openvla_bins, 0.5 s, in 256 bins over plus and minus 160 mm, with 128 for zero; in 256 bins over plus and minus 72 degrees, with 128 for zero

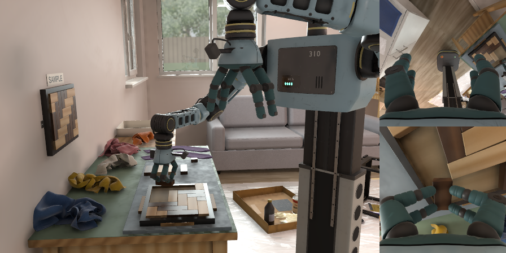R -90 206 1193, 2 98 21, -32 20 -92, 20, tips 19 -18 108, 19 18 109, -19 18 109, -19 -18 108. L 102 -39 666, 3 98 20, -66 -13 74, 112, tips 19 66 131, 19 -66 131, -19 -66 131, -19 66 131. Camera 491, -2 -98 -20

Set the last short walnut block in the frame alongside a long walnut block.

118 147 69 127 102 122 11 128 128 128 128 128 128 128 128 128 128 128 128 128 128 128 128 128 128 255 128 128 128 128 128 128 128 128 128 128 128 128
